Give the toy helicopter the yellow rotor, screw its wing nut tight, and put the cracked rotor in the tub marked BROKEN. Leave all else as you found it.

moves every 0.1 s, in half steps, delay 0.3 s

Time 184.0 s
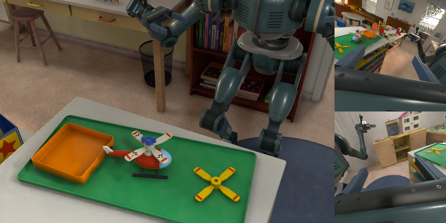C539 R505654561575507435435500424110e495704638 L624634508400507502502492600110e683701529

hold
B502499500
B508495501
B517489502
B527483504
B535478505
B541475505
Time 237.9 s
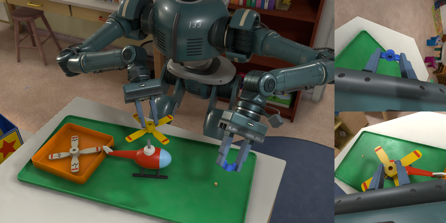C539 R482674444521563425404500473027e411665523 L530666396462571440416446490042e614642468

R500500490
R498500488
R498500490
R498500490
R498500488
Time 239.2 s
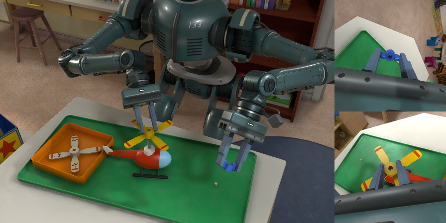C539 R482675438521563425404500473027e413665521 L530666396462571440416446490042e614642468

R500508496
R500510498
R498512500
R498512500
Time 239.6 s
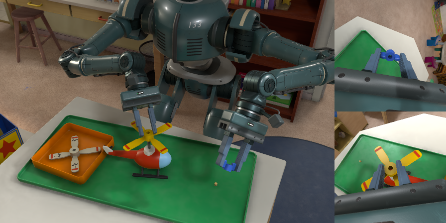C539 R481675436521563425404500473027e413665520 L530666396462571440416446490042e614642468

R500512500
R500512500
R500512500
R500510500
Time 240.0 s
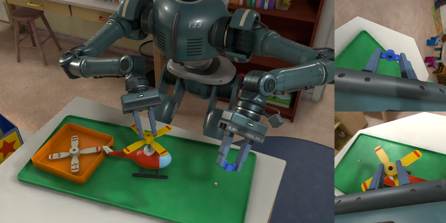C539 R481678436521563425404500473027e413666521 L530666396462571440416446490042e614642468

R500510500
R500512500
R500512500
R500512500
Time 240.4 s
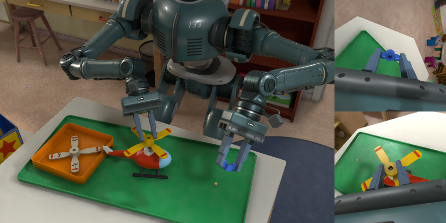C539 R481680436521563425404500473027e413668521 L530666396462571440416446490042e614642468

R500510500
R500510500
R500512500
R500512500e498500502
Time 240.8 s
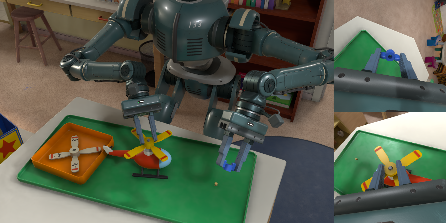C539 R481683436521563425404500473027e413669522 L530666396462571440416446490042e614642468

hold
R500500500
hold
hold
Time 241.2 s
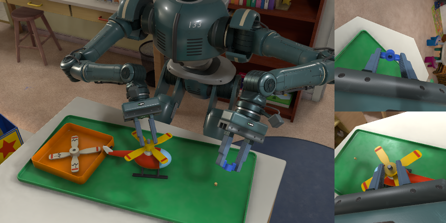C539 R481685436521563425404500473027e413670522 L530666396462571440416446490042e614642468

hold
hold
hold
R500500500500500500523
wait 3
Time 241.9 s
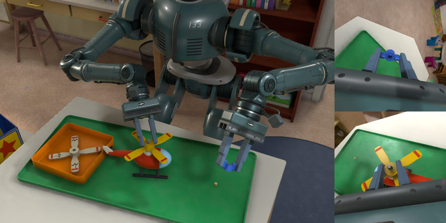C539 R481685436521563425404500473027e413670522 L530666396462571440416446490042e614642468

hold
hold
R498492504
R494476510
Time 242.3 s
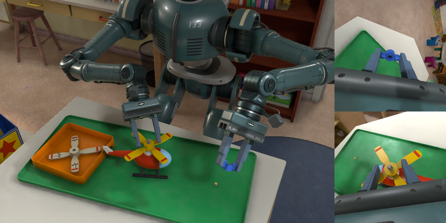C539 R481685436521563425404500473050e413670522 L530666396462571440416446490042e614642468

R486466516498494504500
R478472517494484514500
R468486517493478522500
R464494517491474524500
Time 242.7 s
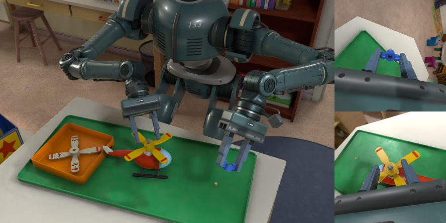C539 R481682437521563425404500473050e412669522 L530666396462571440416446490042e614642468

R462494517491472524500 L494500504502500498500
R462496517491472524500 L480500517506500496500
R460498515491472526500 L463500529514500492500
R460496517491474526500 L445500542520500487500
